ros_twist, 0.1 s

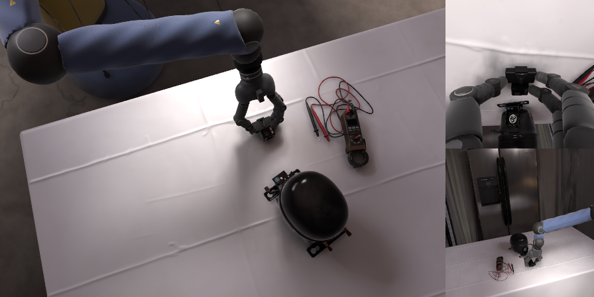R 963 -333 796, 40 -25 -88, 65 76 8, 47, tips 0 -36 176, 15 39 178, -15 28 177. Camera 1042 -761 1827, -14 28 -95, 89 45 0

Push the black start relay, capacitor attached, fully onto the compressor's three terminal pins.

twist: {linear: {x: 0.031, y: -0.087, z: 0.112}, angular: {x: 0.00, y: 0.00, z: 0.29}}
gripper: {position: 0.032}
thumb: {thumb_x: 0.000, thumb_y: 0.000, thumb_z: 0.000}
index: {index_x: 0.000, index_y: 0.000, index_z: 0.000}
middle: {middle_x: 0.000, middle_y: 0.000, middle_z: 0.000}
